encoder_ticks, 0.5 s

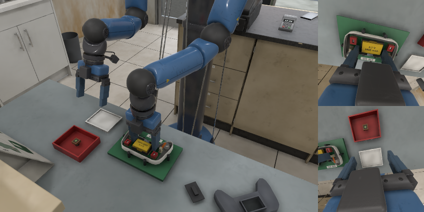R joints -11 1 107 -4 -89 11, 506 -145 987, 34 0 -94, 0 -100 0, 94. L joints -16 19 74 0 -93 17, 532 86 918, 0 0 -100, 2 -100 0, 68. Torso joints 831. Base. Camera 934 371 1472, -67 -38 -64, -50 87 0
1919,2060,3267,2005,1040,2169,94,1866,2260,2890,2049,994,2241,68,831,0,0,2048

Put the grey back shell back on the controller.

1917,2060,3267,2005,1040,2170,94,1915,2226,2996,2052,951,2149,80,831,0,0,2048
